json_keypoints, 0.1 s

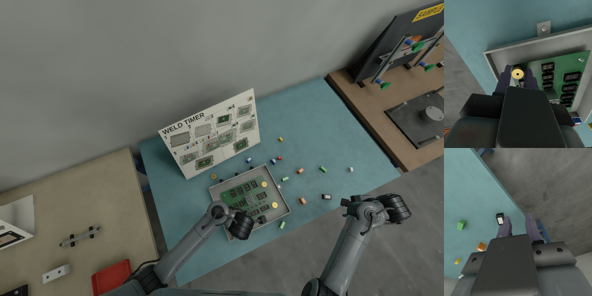R 261 -510 936, 0 0 -100, -100 0 0, 32. L 194 -58 892, 0 0 -100, 100 4 0, 31. Base. Camera 216 2 1714, 36 1 -93, 3 -100 0
{"right": {"points": [261.3, -510.3, 1056.3, 286.6, -510.3, 936.2, 235.1, -510.1, 936.4]}, "left": {"points": [193.6, -58.5, 1012.3, 218.8, -57.4, 892.3, 168.3, -59.2, 892.4]}, "base": [0.0, 0.0, 0.000]}

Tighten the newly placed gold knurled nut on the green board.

{"right": {"points": [261.3, -510.5, 1056.4, 286.6, -510.5, 936.3, 235.0, -510.3, 936.5]}, "left": {"points": [193.6, -58.5, 1012.3, 222.8, -57.2, 892.3, 164.2, -59.4, 892.4]}, "base": [0.2, -0.1, 0.000]}
